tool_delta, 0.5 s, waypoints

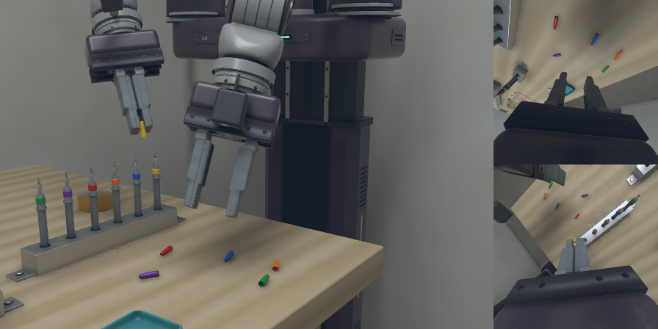R -143 100 701, 25 88 -39, -92 9 -39, 6. L -37 165 550, -23 92 -32, 97 20 -15, 34. Camera 251, 0 22 98, 100 1 0

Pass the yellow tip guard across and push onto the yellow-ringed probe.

R483482500488479507494 L490559537490479530500
